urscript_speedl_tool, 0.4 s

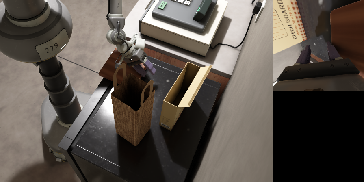R 62 1001 731, 63 71 -31, -64 71 31, 55. Camera 1934, 1 85 53, 100 -1 0

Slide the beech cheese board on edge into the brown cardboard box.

speedl(in_tool([-0.001, -0.004, -0.087, 0.09, 0.08, 0.06]), a=5)
rq_move(103)
